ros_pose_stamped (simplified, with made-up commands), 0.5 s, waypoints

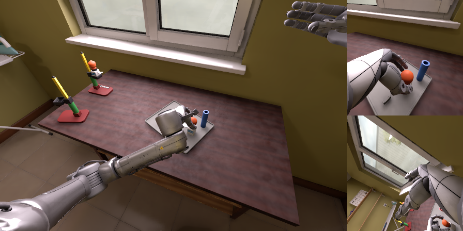R 536 -239 540, 12 99 8, 99 -12 -2, 104, tips 9 -10 133, 25 112 135, 7 113 135, -11 113 131. L 618 -35 94, 23 -56 -79, -93 -36 0, 53, tips 13 -16 134, 25 -85 135, 7 -85 136, -11 -44 71. Base. Camera 135 5 622, 69 7 -72, 9 -100 0
right_pose: {position: {x: 0.5357, y: -0.2395, z: 0.5401}, orientation: {x: -0.513, y: -0.444, z: -0.545, w: 0.493}}
right_gripper: {position: 0.1037}
right_thumb: {thumb_x: 0.0088, thumb_y: -0.0100, thumb_z: 0.1331}
right_index: {index_x: 0.0249, index_y: 0.1122, index_z: 0.1349}
right_middle: {middle_x: 0.0065, middle_y: 0.1127, middle_z: 0.1354}
right_ring: {ring_x: -0.0114, ring_y: 0.1131, ring_z: 0.1314}
left_pose: {position: {x: 0.6184, y: -0.0347, z: 0.0937}, orientation: {x: 0.782, y: -0.534, z: 0.266, w: 0.179}}
left_gripper: {position: 0.0527}
left_thumb: {thumb_x: 0.0129, thumb_y: -0.0162, thumb_z: 0.1341}
left_index: {index_x: 0.0252, index_y: -0.0850, index_z: 0.1353}
left_middle: {middle_x: 0.0070, middle_y: -0.0851, middle_z: 0.1359}
left_ring: {ring_x: -0.0108, ring_y: -0.0437, ring_z: 0.0708}
base: {forward: 0.0000, left: 0.0000, turn_left: 0.000}

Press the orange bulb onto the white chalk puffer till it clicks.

right_pose: {position: {x: 0.5356, y: -0.2395, z: 0.5402}, orientation: {x: -0.513, y: -0.444, z: -0.545, w: 0.493}}
left_pose: {position: {x: 0.6187, y: -0.0346, z: 0.1083}, orientation: {x: 0.782, y: -0.534, z: 0.266, w: 0.179}}
left_gripper: {position: 0.0525}
left_thumb: {thumb_x: 0.0133, thumb_y: -0.0158, thumb_z: 0.1341}
left_index: {index_x: 0.0251, index_y: -0.0852, index_z: 0.1353}
left_middle: {middle_x: 0.0070, middle_y: -0.0852, middle_z: 0.1358}
left_ring: {ring_x: -0.0108, ring_y: -0.0430, ring_z: 0.0703}
